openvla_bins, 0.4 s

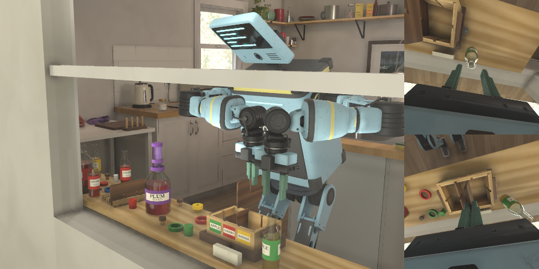R 163 150 1359, 1 98 18, 71 12 -70, 4. L 202 165 1182, 0 99 17, 70 12 -70, 44. Base. Camera 599, 0 -98 -18

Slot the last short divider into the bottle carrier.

137 155 125 128 128 128 1 128 128 128 128 128 128 102 128 128 128
